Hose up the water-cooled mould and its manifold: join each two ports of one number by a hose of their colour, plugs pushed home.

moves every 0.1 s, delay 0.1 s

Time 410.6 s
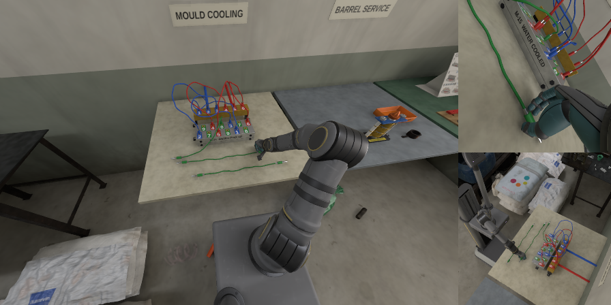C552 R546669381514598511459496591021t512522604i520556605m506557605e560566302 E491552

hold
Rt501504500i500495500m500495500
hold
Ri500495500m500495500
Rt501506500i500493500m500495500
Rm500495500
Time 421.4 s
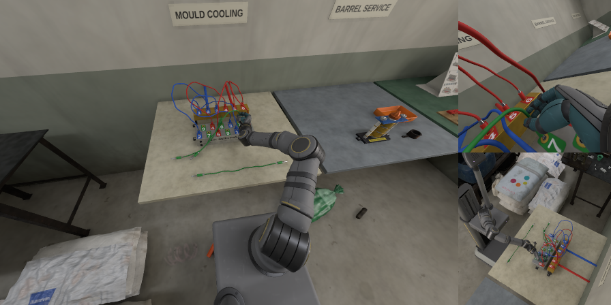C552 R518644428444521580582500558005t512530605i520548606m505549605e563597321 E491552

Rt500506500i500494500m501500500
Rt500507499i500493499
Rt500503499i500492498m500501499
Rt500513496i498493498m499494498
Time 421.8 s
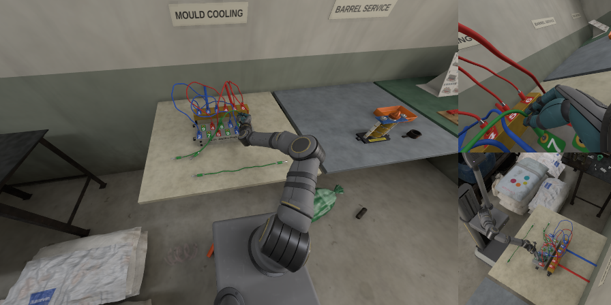C552 R518644428444521580582500558003t513531606i521545606m506548605e563597321 E491552

Rt502528488i495487495m499487495
Rt504541477i493482490m498482490
Rt506543473i493479489m498482489
Ri494478488
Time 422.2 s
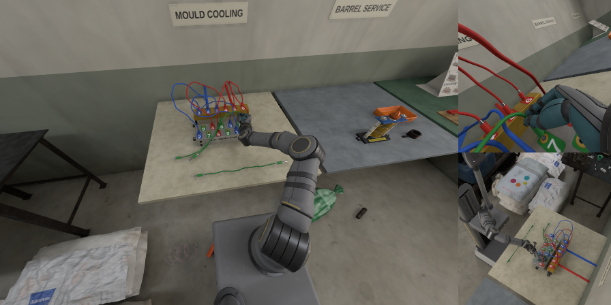C552 R518644428444521580582500558001t513532606i520544606m506546605e563597321 E491552

R499501501i494479489
R499503501i493479489
R499508501
R499514501
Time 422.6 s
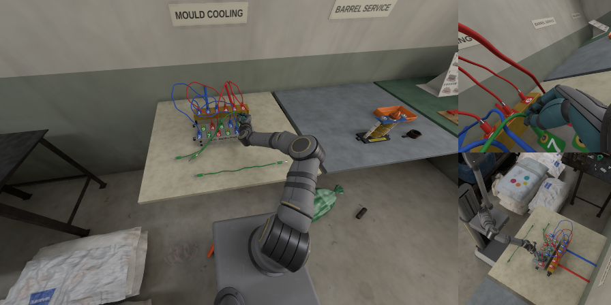C552 R518644428444521580582500558000t513532605i520544606m506546605e563597321 E491552

R499520501
R499525502
R499526502
R498519502
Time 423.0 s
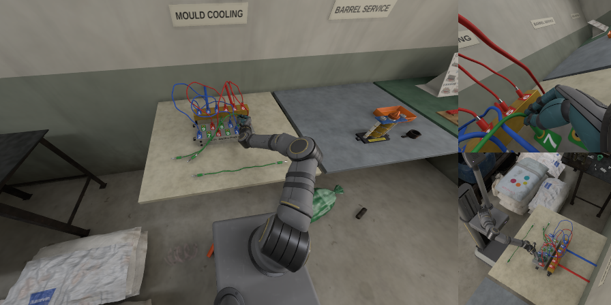C552 R519647429444520580582499558000t513532605i521543606m506546605e563599323 E491552

hold
hold
hold
R499510503
R499505503m497481489
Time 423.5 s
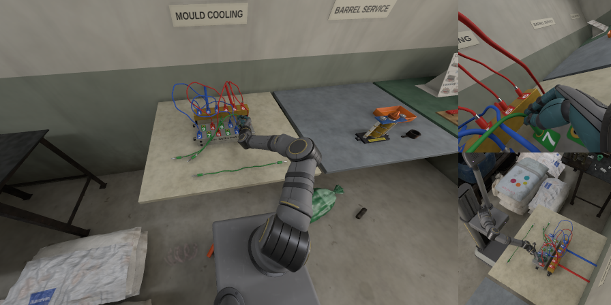C552 R519648429444519580582499558000t514533605i521543606m506546605e563601324 E491552

R498501503
R498498502
R498497502e502499499
R498497502e502499499
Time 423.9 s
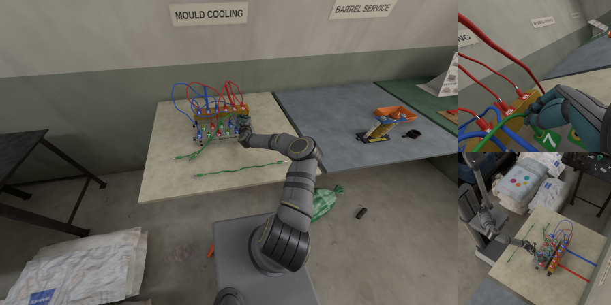C552 R519647428444521580582500558000t513533605i521543606m506546605e563599322 E491552

hold
hold
hold
hold
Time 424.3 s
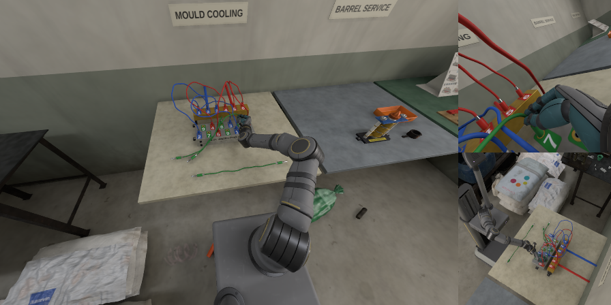C552 R518647428444522580582500558000t513533605i520543606m506546605e563599321 E491552

Rt505538478i494482491m498484491
R499499502t502521490i498494496m499494496
Rt500498498i500508499m500506499
Rt500490499i500514500m500510500
Rt500488499i499513499m500510501
Rt501488500i499508500
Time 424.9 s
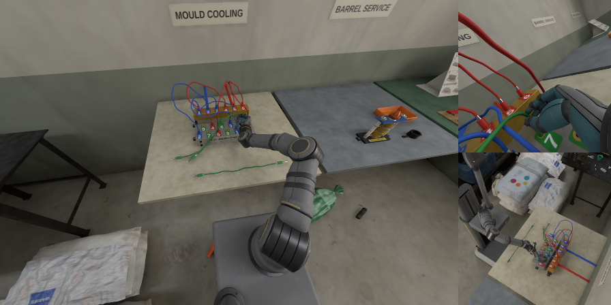C552 R518647428444522580582500558007t512530604i520549605m506551604e563599321 E491552

Rt500495500m500502500
Rt500499500
R500501500t500502500i500499500
R500502500
R502500492
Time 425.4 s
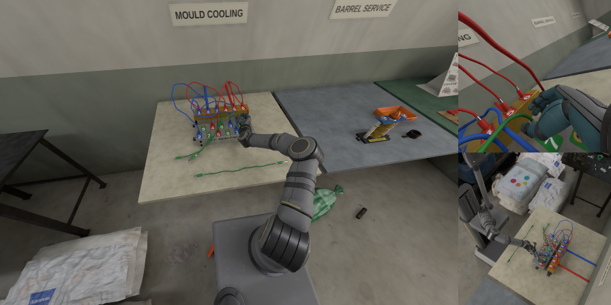C552 R518646428444521580582500558023t512521604i520557605m506556605e563599321 E491552

R506496478
R508492460
R507490445
R502490436500499499500
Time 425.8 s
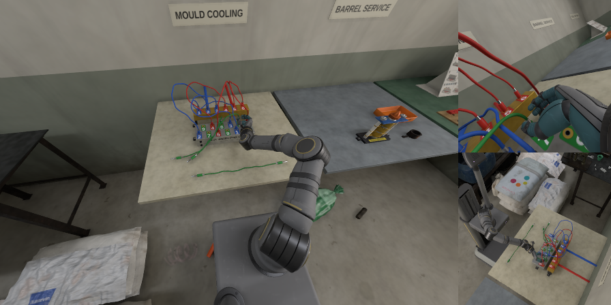C552 R520645422444521580582500558021t513522604i520556605m506556605e567595319 E491552

R498491433499498497500e517469472
R489492440498495493500e509472476
R480494454497491487500
R471496469496488483500
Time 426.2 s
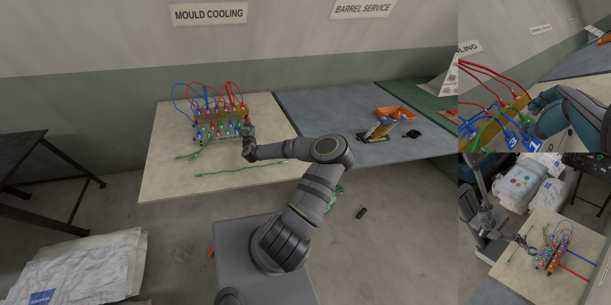C552 R520642400443524579581498559021t513522604i520556605m506556605e573584309 E491552

R467498480495486481500
R464498486495486481500
R463498489495486481500
R461499489495485481500
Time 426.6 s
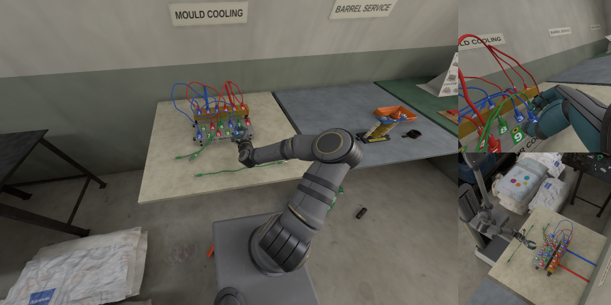C552 R510641390439540568569485571021t513522604i520556605m506556605e568576306 E491552

R459499488494485481500
R457499487493484482500
R454500487492484483500
R452501487491484484500e472486496
